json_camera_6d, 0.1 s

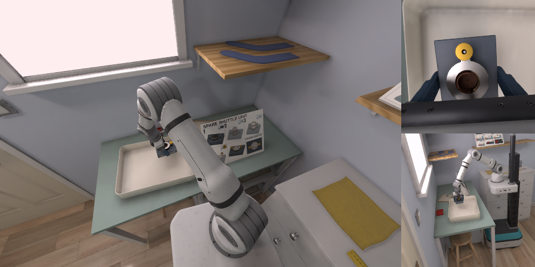R -219 92 891, 25 57 79, 38 69 -62, 90. Base. Head -14 48. Camera 828, 0 -67 -74
{"arm": {"position": [-0.219, 0.092, 0.891], "rotation": [0.891, -0.451, 0.043, 0.379, 0.690, -0.617], "gripper": 0.090}, "base": [0.000, 0.000, 0.000], "head": [-0.242, 0.837]}

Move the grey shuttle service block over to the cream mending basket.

{"arm": {"position": [-0.237, 0.122, 0.884], "rotation": [0.890, -0.453, 0.042, 0.380, 0.690, -0.616], "gripper": 0.075}, "base": [0.000, 0.000, 0.000], "head": [-0.241, 0.836]}
